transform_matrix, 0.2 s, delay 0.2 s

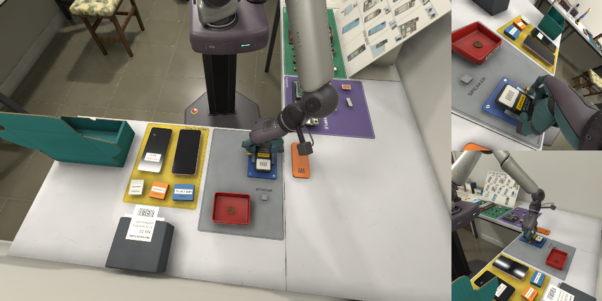R 541 103 26, 6 10 -99, -19 -98 -11, 27, tips 16 18 107, 16 75 108, 7 44 74, -10 40 66, -21 39 59. Base. Camera 827 -23 609, -46 2 -89, 7 100 -1
matrix: 0.979 -0.193 0.062 0.541 -0.198 -0.975 0.099 0.103 0.042 -0.109 -0.993 0.026; gripper: 0.027; thumb: 0.016 0.018 0.107; index: 0.016 0.075 0.108; middle: 0.007 0.044 0.074; ring: -0.010 0.040 0.066; little: -0.021 0.039 0.059
base: 0.000 0.000 0.000

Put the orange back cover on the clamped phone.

matrix: 0.978 -0.184 0.094 0.543 -0.192 -0.978 0.083 0.117 0.077 -0.099 -0.992 0.044; gripper: 0.036; thumb: 0.015 0.012 0.112; index: 0.015 0.082 0.113; ring: -0.010 0.040 0.065
